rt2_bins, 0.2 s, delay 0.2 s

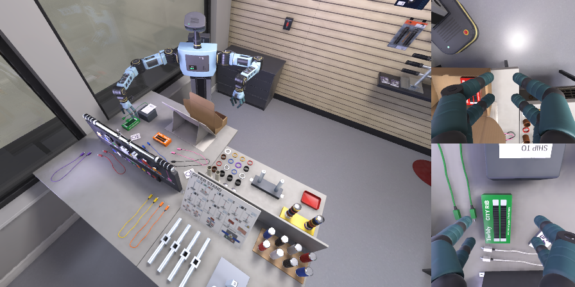R 505 -535 899, 0 1 -100, 50 87 1, 89, tips 19 -53 131, 19 53 131, -19 53 131, -19 -53 131. L 452 334 1002, 0 0 -100, 57 82 0, 26, tips 18 21 130, 19 -21 131, -19 -21 131, -19 21 131. Base. Camera 1584 174 1930, -62 0 -79, -3 100 3

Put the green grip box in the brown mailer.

0 128 129 129 127 128 128 52 128 128 128 128 128 128 128 128 128 128 128 128 128 129 128 127 128 128 196 128 128 128 128 128 128 128 128 128 128 128 128 128 128 128
